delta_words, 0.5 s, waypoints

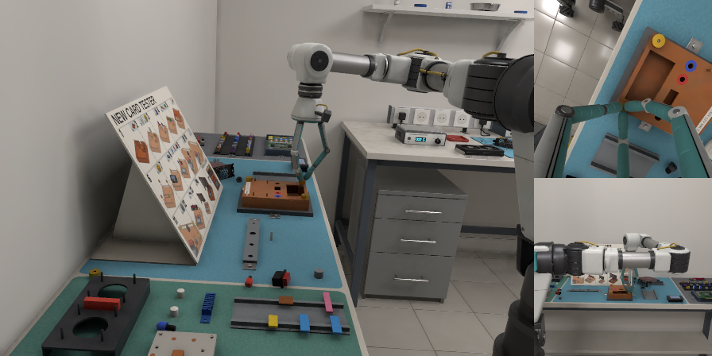R 113 337 1085, 0 100 0, -100 0 7, 4, tips 0 -8 199, 8 5 200, -7 5 199. Base. Camera 398, 2 31 95, 100 -6 0

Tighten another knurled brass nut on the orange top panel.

R down 7 cw 8 open 1t500500500i500500500m500500500 B500500500
